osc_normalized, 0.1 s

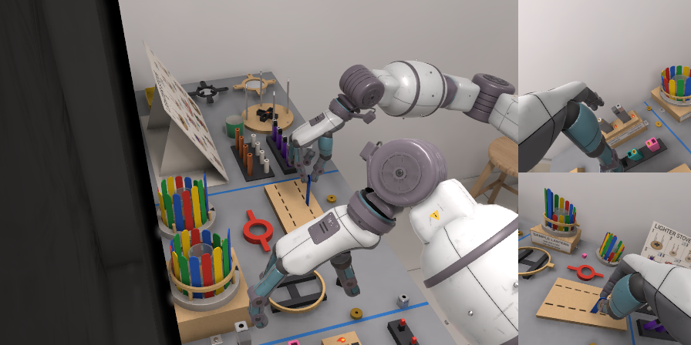R 649 -592 111, 7 16 -98, 98 -21 4, 0, tips 21 45 153, 25 69 155, 9 55 93. L 858 -54 331, 0 0 -100, -100 0 0, 119, tips 22 14 152, 30 -130 154, 6 -130 154. Base. Camera 1068 451 975, -21 -77 -61, -96 27 -1

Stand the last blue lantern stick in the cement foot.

[-0.001, 0.002, 0.010, 0.000, 0.000, 0.000, 0.99, 0.000, 0.008, 0.000, 0.000, 0.000, 0.000, 0.000, 0.000, 0.000, 0.000, 0.000, 0.000, 0.000, 0.000, 0.000, -1.00, 0.000, 0.000, 0.000, 0.000, 0.000, 0.000, 0.000, 0.000, 0.000, 0.000, 0.000, 0.000]
